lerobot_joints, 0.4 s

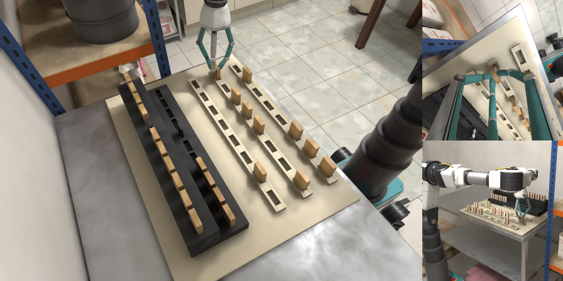R joints 109 82 -115 106 -92 77 85, 450 -410 884, 7 1 -100, -48 88 -3, 6, tips 0 -5 199, 15 9 200, -5 3 199. Torso joints 338. Base. Camera 749 209 1457, -23 -53 -81, -89 46 -5
{"j1.pos": 109.1, "j2.pos": 81.6, "j3.pos": -115.3, "j4.pos": 105.9, "j5.pos": -92.0, "j6.pos": 76.7, "j7.pos": 85.2, "grip.pos": 4, "thumb_x.pos": 0.0, "thumb_y.pos": -5.0, "thumb_z.pos": 199.4, "index_x.pos": 15.1, "index_y.pos": 9.4, "index_z.pos": 200.2, "middle_x.pos": -5.1, "middle_y.pos": 2.7, "middle_z.pos": 199.5, "t1.pos": 337.9, "forward.pos": 0.0, "left.pos": 0.0, "turn_left.pos": 0.0}

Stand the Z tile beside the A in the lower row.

{"j1.pos": 112.1, "j2.pos": 78.4, "j3.pos": -111.3, "j4.pos": 105.5, "j5.pos": -88.8, "j6.pos": 83.0, "j7.pos": 87.3, "grip.pos": 4, "thumb_x.pos": 0.0, "thumb_y.pos": 9.0, "thumb_z.pos": 193.4, "index_x.pos": -5.0, "index_y.pos": -3.5, "index_z.pos": 192.2, "middle_x.pos": 11.6, "middle_y.pos": -6.6, "middle_z.pos": 191.5, "t1.pos": 337.9, "forward.pos": 0.0, "left.pos": 0.0, "turn_left.pos": 0.0}
